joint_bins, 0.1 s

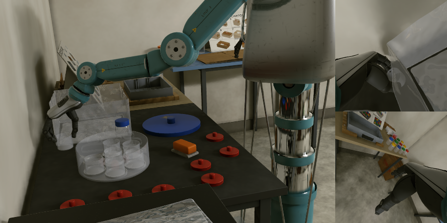R joints -22 44 23 112 49 -59 0, 357 -466 941, 0 0 -100, 100 0 0, 96, tips 15 -12 123, 21 106 124, 4 106 125. L joints 36 19 8 46 -9 -49 47, 567 502 848, 11 -8 -99, -57 -82 0, 43, tips 15 -17 124, 24 -75 125, 6 -75 125. Torso joints 425. Base. Camera -342 1220 1262, 55 -78 -31, -83 -56 -6

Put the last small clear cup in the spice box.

128 128 128 128 128 128 128 255 128 128 128 128 128 128 128 128 128 120 126 132 150 122 110 137 75 128 128 128 128 128 128 128 128 128 128 128 128 128
